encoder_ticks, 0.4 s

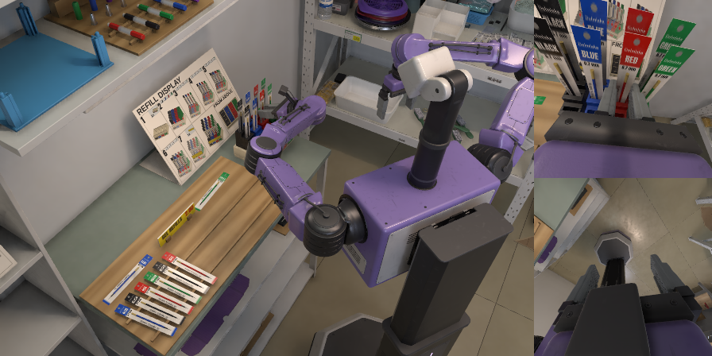R joints 150 50 58 119 -15 -110 93, 383 -182 297, 0 0 -100, 0 -100 0, 94. L joints 91 10 75 71 -2 103 70, 711 101 150, 78 47 -42, 52 -86 -1, 24. Torso joints 761. Base. Camera -520 662 1265, 62 -28 -73, -43 -90 -1
3755,2622,2713,3400,1872,800,3109,94,3086,2164,2897,2854,2030,3218,2850,24,761,0,0,2048

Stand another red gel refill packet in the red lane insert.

3755,2622,2714,3400,1872,800,3109,94,3084,2163,2897,2852,2029,3217,2852,39,761,0,0,2048
